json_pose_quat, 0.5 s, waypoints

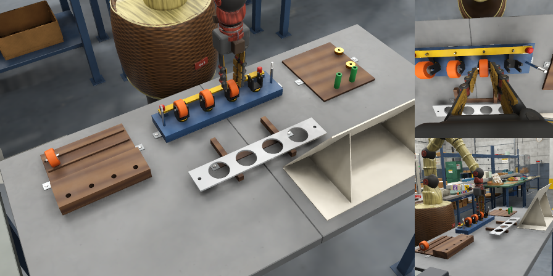R 475 -112 102, 0 -1 -100, 24 97 -1, 34. Camera 1237 -832 992, -53 43 -73, 67 74 -5
{"arm": {"position": [0.475, -0.112, 0.102], "rotation": [0.002, -0.123, -0.992, 0.004], "gripper": 0.034}}

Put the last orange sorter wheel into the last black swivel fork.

{"arm": {"position": [0.472, -0.117, 0.135], "rotation": [0.001, -0.119, -0.993, 0.002]}}
